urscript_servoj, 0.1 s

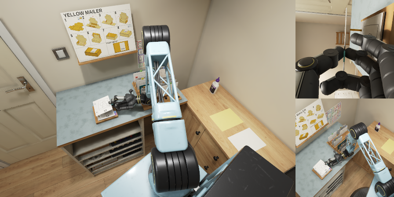R joints 33 62 0 115 92 82 1, 665 -59 102, 57 81 -13, -4 -13 -99, 0, tips 0 -12 175, 30 19 178, 0 8 175, -30 -25 119. Torso joints 618. Camera 1 154 906, 51 -41 -76, -63 -78 0
servoj([0.5702, 1.0758, 0.0060, 2.0079, 1.6066, 1.4298, 0.0151])
rq_move(255)
set_thumb([0.000, -0.012, 0.175])
set_index([0.030, 0.019, 0.178])
set_middle([0.000, 0.008, 0.175])
set_ring([-0.030, -0.025, 0.119])
set_torso([0.618])

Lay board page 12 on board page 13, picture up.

servoj([0.5724, 1.0939, 0.0066, 1.9980, 1.6059, 1.4292, 0.0069])
set_thumb([0.000, 0.001, 0.169])
set_index([0.030, 0.018, 0.178])
set_middle([0.000, -0.009, 0.166])
